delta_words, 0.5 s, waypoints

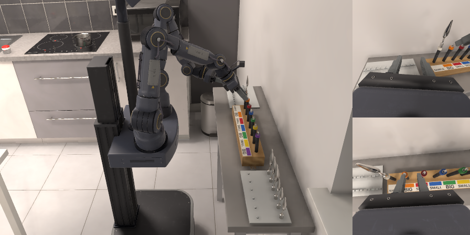R 282 753 1397, 61 79 -3, -4 0 -100, 31. L 236 773 1626, 93 21 -29, -30 0 -96, 50. Base. Camera 916, -3 52 85, 100 5 0

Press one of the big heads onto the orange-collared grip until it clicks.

R left 52 down 22 near 192 cw 4 tipright 1 close 9 L near 1 B500500500
